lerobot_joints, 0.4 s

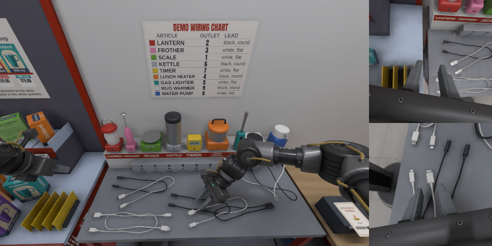R joints 73 33 -97 99 -51 8 -135, 457 -89 63, -17 54 -82, 95 30 -1, 28. L joints 121 72 -123 125 -57 -13 -55, 504 406 247, 50 -13 -86, -24 -97 0, 30. Torso joints 842. Base. Head -3 36. Camera 138 -4 693, 81 -4 -59, -5 -100 0
{"right_j1.pos": 72.8, "right_j2.pos": 32.6, "right_j3.pos": -96.9, "right_j4.pos": 98.5, "right_j5.pos": -50.9, "right_j6.pos": 8.0, "right_j7.pos": -134.5, "right_grip.pos": 25, "left_j1.pos": 120.6, "left_j2.pos": 71.5, "left_j3.pos": -122.9, "left_j4.pos": 124.8, "left_j5.pos": -56.5, "left_j6.pos": -12.9, "left_j7.pos": -54.9, "left_grip.pos": 27, "t1.pos": 841.5, "forward.pos": 0.0, "left.pos": 0.0, "turn_left.pos": 0.0, "pan.pos": -3.0, "tilt.pos": 36.0}

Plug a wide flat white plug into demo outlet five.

{"right_j1.pos": 70.2, "right_j2.pos": 26.5, "right_j3.pos": -96.3, "right_j4.pos": 99.4, "right_j5.pos": -49.4, "right_j6.pos": 1.0, "right_j7.pos": -128.8, "right_grip.pos": 23, "left_j1.pos": 120.6, "left_j2.pos": 71.5, "left_j3.pos": -122.9, "left_j4.pos": 124.8, "left_j5.pos": -56.6, "left_j6.pos": -12.9, "left_j7.pos": -54.8, "left_grip.pos": 27, "t1.pos": 841.5, "forward.pos": 0.0, "left.pos": 0.0, "turn_left.pos": 0.0, "pan.pos": -3.0, "tilt.pos": 36.0}
